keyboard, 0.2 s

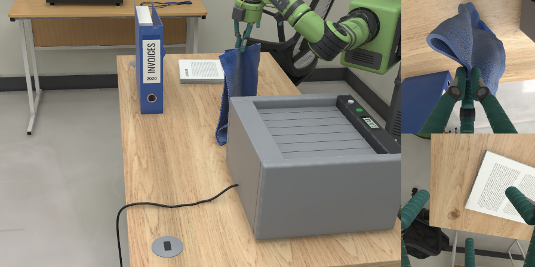R 275 614 2018, 0 100 0, -58 0 -81, 102. L 141 534 1523, -11 99 7, 40 10 -91, 8. Camera 839, 2 48 88, 100 -4 0

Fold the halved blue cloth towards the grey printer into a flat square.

-
